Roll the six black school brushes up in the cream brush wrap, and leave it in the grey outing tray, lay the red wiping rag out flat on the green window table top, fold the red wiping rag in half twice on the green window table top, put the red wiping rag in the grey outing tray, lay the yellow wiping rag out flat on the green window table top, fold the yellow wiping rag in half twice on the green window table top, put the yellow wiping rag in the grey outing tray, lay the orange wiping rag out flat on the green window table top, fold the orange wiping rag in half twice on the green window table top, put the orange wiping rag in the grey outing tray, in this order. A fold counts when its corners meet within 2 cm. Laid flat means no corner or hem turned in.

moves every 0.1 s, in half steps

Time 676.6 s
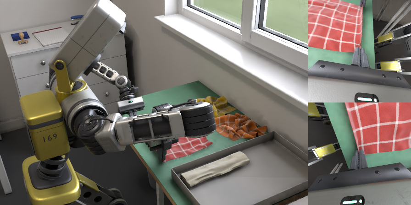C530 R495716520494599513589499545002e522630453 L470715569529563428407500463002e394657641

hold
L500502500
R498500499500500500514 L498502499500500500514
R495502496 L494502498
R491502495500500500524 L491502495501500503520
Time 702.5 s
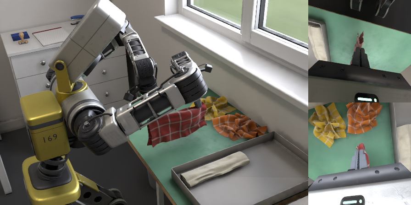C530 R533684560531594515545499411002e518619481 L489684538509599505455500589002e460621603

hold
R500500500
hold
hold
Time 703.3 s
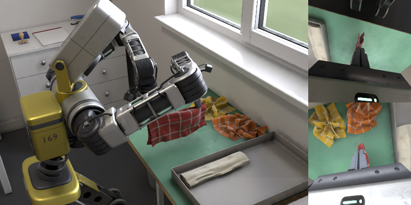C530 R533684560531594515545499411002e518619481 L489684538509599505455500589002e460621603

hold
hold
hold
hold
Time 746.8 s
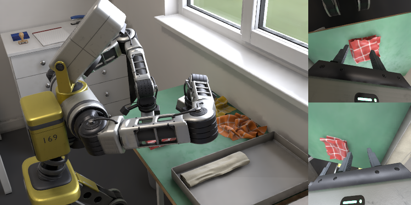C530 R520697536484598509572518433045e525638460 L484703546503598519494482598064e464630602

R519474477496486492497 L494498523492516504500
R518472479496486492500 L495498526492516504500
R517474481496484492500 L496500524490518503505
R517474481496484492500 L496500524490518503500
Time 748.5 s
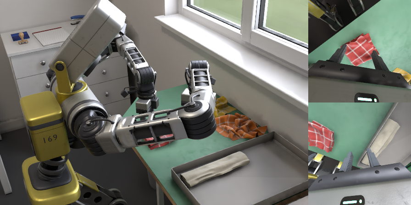C530 R529683526500600500592500460042e522630455 L482702558500600500532500595076e450635622

B496500500
B486500500
B471500500
B456500500
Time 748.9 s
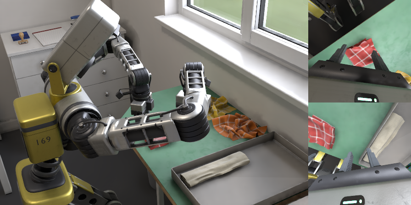C530 R522684523500600499592500460042e517630452 L475703555499600500531500595076e445635619

L498500499501500498500 B446500500
L498500499 B441500500
B442500500
B447500500
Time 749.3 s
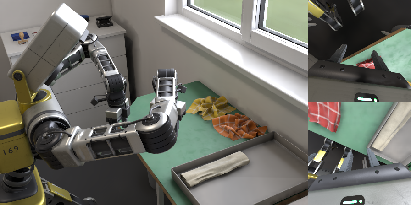C530 R500683511500600500592500460042e495630441 L453703543500600500531500595076e424635608

R502500501 B457500500
B471500500
B487500500
hold
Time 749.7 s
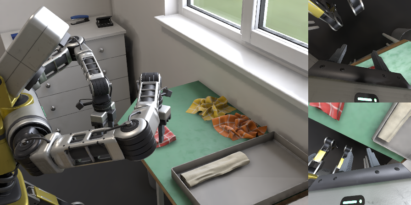C530 R490683506500600500592500460042e483630435 L443702538500600500531500595076e411635602

hold
hold
hold
hold
L506500502499496496500
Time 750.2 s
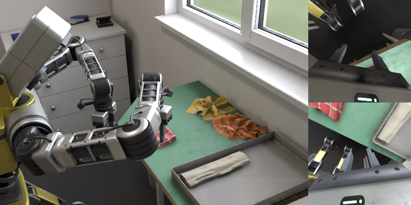C530 R491683507500600500592500460042e484630435 L444703539500600500531500595076e412635602

L513502505501492490500
L519502506500490487500
L521502507501488485500
L523502508499486483500
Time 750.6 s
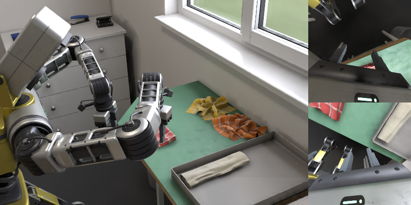C530 R491683507500600500592500460042e484630435 L447703540509600501524497597076e411635603

L527502509500484481500
L530502510501482479500
L532502511500482477500
L532504511500482475500
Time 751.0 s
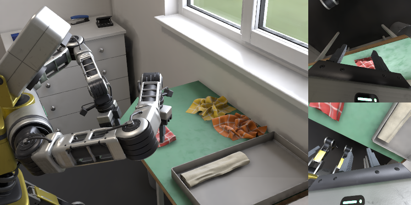C530 R491683507500600500592500460042e484630435 L453703542524597503511494599076e410635604

L532504511500480475500
L535504510500480475500
L536504512500478475500
L534504512500478475500e508504494
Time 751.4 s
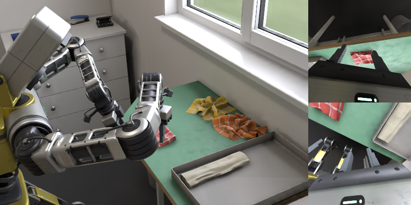C530 R491683507500600500592500460042e484630435 L461704545540591508495493600076e410637604

L534502512502480475500
L534502512502482475500
L532504511500482477500
L530504510500482477500
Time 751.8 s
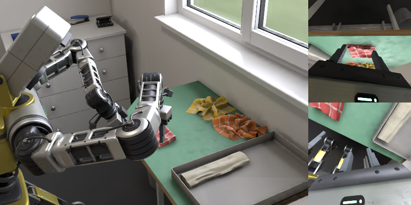C530 R491683507500600500592500460042e484630435 L468705547554583515480495598076e412639603

L528502510501482479500
L525502508502484482500
L521502507501488484500
L519502506501490485500
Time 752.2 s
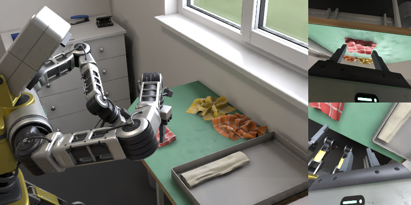C530 R491683507500600500592500460042e484630435 L473706549563574523468498595076e415642601

L515502505499490489500
L509500503500494494500
hold
L500500500
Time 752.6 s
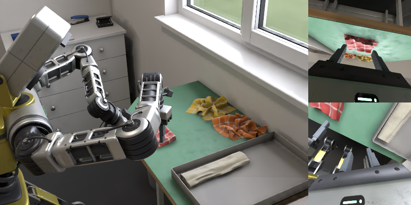C530 R491683507500600500592500460042e484630435 L475706550566571526464500593076e416644600

hold
R500500500500502500496 L500500500499502502492e497492501
R501502503500506500500 L499500504502512507500e489484509
R500504506500512500500 L497498508504522512487
R499506508500516500500 L496498511506528515500
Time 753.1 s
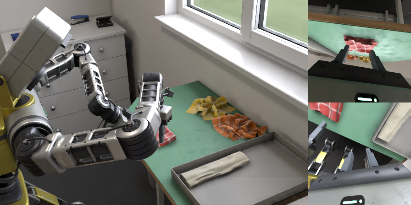C530 R491684507500600500590500456038e484630436 L475706550564573521472497596061e414641602

R499510508500518500497 L496500511506528515493
R501510511500520500500 L496500511506528515500
R501510511499522502500 L497500514506528515493
R501510511499524502500 L496500518506528515500e473476516
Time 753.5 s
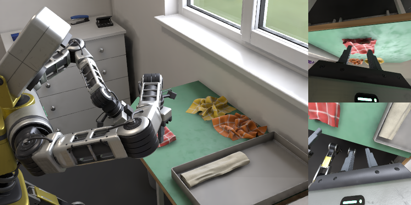C530 R491686509500600499582500443035e484631438 L474706553560579512493491599047e408638606

R500510513500524500496 L496500518506528515493
R500510513500526500500 L496500518506528515500
R502512513500528500500 L496502518506528515493
R502514513502530501500 L495502520507528515500
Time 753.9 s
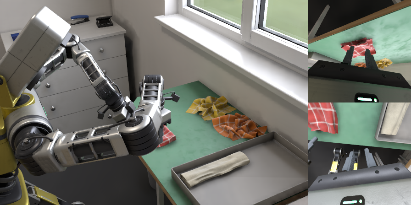C530 R491688512499600499570500428031e485631441 L474706557552585503515487598033e403634609

R499514515502532501497 L495502520507528515494
R499514516500532500500 L497504520506528515500
R501514517499532502500 L497506522506528515493
R501514517499534502500 L497506522506528515500
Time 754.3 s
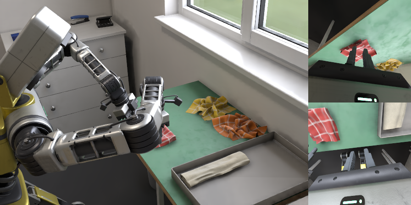C530 R491691515498600500551501414028e485632444 L473707561543590497536486592020e400633610

R501514517500536500496 L497506520507530515493
R501516517500536500500 L500508519507530515500
R501516517500536500500 L500512519505528516495e505500498
R501516517500538500500 L502512518505528516500
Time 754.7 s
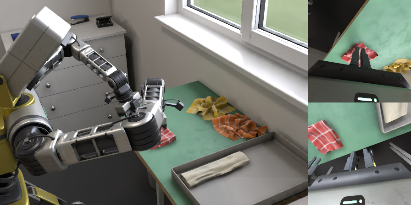C530 R491694519498600500526501404024e486633447 L472708565531595493556488582007e400633610

R502516520502538501497e501500517 L502510518507528515500
R502516520501538503500e500498519 L501512515507528515500
R501516517499538502500 L501514515506528515500
R501516517500538500500 L504514514506528515500
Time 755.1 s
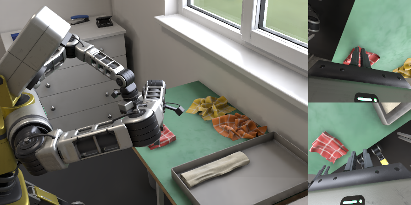C530 R491698523497600501498501400021e486633451 L473711569519598492573492568007e404635608

R501516517500538500496 L504512512506528515503
R500516519502536501500 L503512510506528515503
R500516519499536502500 L503512510506528513497
R501514517499536502500 L506510508505524510500
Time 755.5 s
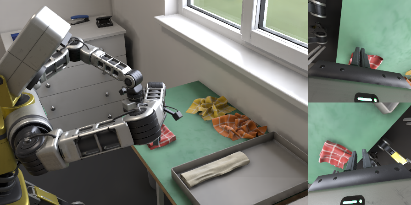C530 R491701527497600502471501404017e486634455 L474714571507600494586497551004e408637606

R501514517500536500497 L504510506503516510500
R501516517500536500500 L502510505502508505500
R501516517500534500500 L502508505
R499514516502532501500 L502508505
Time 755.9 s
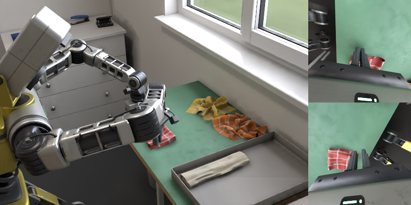C530 R491705531497600503447501415014e486635459 L474716572502600495590500544004e411639604

R501512515502532501496 L501508503
R502512513499530502500 L500510500
R500512513499528502500 L500510500
R500512513500526500500 L500508500
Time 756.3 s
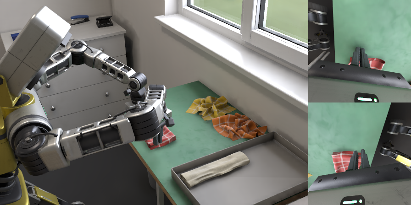C530 R491707534497600504429500430010e485636462 L474718573502600495590500544004e411640604

R500512513500526500500 L500506500
R500510513500524500500
R501510511500522500503 L500502500
R501508509500520500503
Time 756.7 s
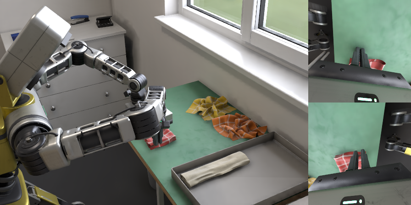C530 R491710536498600504418500443011e485637464 L474718573502600495590500544004e411641604

R499508508502520501496
R499506508502518501500
R499506508500514500500
R500510506500508500500
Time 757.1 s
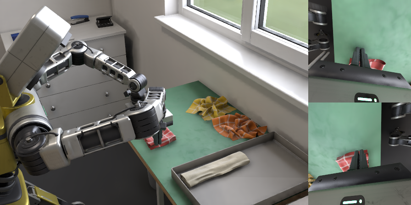C530 R491711538498600505411500455003e485638466 L474718573502600495590500544004e411641604

R501514503
R500516500
R500518500
R499522502
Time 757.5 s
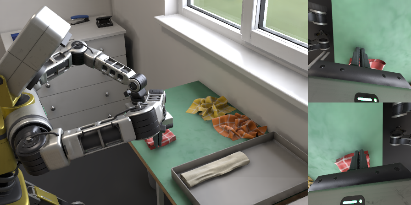C530 R491714538498600505410500456003e485639467 L474718573502600495590500544004e411641604

R499522502
R497518501
R500512500
R500506500 L501500498
